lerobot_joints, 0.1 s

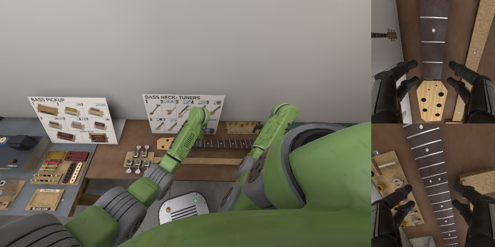R joints 54 -15 60 60 132 133 -73, 322 -526 76, 1 1 -100, -87 50 0, 78, tips 18 -47 147, 18 47 147, -18 47 147, -18 -47 147. L joints -48 27 5 74 131 133 162, 416 -173 59, 0 0 -100, -96 29 0, 58, tips 18 37 146, 18 -37 146, -18 -36 146, -18 37 146. Torso joints 834. Base. Head -16 57. Camera 100 -22 788, 52 -15 -84, -28 -96 0
{"right_j1.pos": 54.0, "right_j2.pos": -14.6, "right_j3.pos": 59.8, "right_j4.pos": 59.9, "right_j5.pos": 131.7, "right_j6.pos": 132.8, "right_j7.pos": -72.8, "right_grip.pos": 62, "right_thumb_x.pos": 18.4, "right_thumb_y.pos": -47.3, "right_thumb_z.pos": 146.8, "right_index_x.pos": 18.4, "right_index_y.pos": 46.8, "right_index_z.pos": 146.6, "right_middle_x.pos": -18.4, "right_middle_y.pos": 46.9, "right_middle_z.pos": 146.7, "right_ring_x.pos": -18.4, "right_ring_y.pos": -46.7, "right_ring_z.pos": 146.7, "left_j1.pos": -47.8, "left_j2.pos": 26.7, "left_j3.pos": 4.9, "left_j4.pos": 73.5, "left_j5.pos": 131.2, "left_j6.pos": 132.8, "left_j7.pos": 162.2, "left_grip.pos": 46, "left_thumb_x.pos": 18.3, "left_thumb_y.pos": 36.6, "left_thumb_z.pos": 146.4, "left_index_x.pos": 18.4, "left_index_y.pos": -37.0, "left_index_z.pos": 146.4, "left_middle_x.pos": -18.4, "left_middle_y.pos": -36.2, "left_middle_z.pos": 146.0, "left_ring_x.pos": -18.4, "left_ring_y.pos": 36.7, "left_ring_z.pos": 145.9, "t1.pos": 834.4, "forward.pos": 0.0, "left.pos": 0.0, "turn_left.pos": 0.0, "pan.pos": -16.0, "tilt.pos": 57.0}

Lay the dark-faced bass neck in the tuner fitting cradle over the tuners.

{"right_j1.pos": 60.1, "right_j2.pos": -6.6, "right_j3.pos": 55.6, "right_j4.pos": 52.8, "right_j5.pos": 134.9, "right_j6.pos": 127.1, "right_j7.pos": -83.4, "right_grip.pos": 62, "right_thumb_x.pos": 18.4, "right_thumb_y.pos": -47.5, "right_thumb_z.pos": 146.8, "right_index_x.pos": 18.4, "right_index_y.pos": 46.6, "right_index_z.pos": 146.6, "right_middle_x.pos": -18.4, "right_middle_y.pos": 46.6, "right_middle_z.pos": 146.7, "right_ring_x.pos": -18.4, "right_ring_y.pos": -47.4, "right_ring_z.pos": 146.6, "left_j1.pos": -47.7, "left_j2.pos": 26.8, "left_j3.pos": 4.9, "left_j4.pos": 73.5, "left_j5.pos": 131.3, "left_j6.pos": 132.7, "left_j7.pos": 162.2, "left_grip.pos": 46, "left_thumb_x.pos": 18.3, "left_thumb_y.pos": 36.7, "left_thumb_z.pos": 146.4, "left_index_x.pos": 18.4, "left_index_y.pos": -37.3, "left_index_z.pos": 146.4, "left_middle_x.pos": -18.4, "left_middle_y.pos": -36.5, "left_middle_z.pos": 146.1, "left_ring_x.pos": -18.4, "left_ring_y.pos": 36.9, "left_ring_z.pos": 146.0, "t1.pos": 834.4, "forward.pos": 0.1, "left.pos": 0.0, "turn_left.pos": 0.0, "pan.pos": -16.0, "tilt.pos": 57.0}
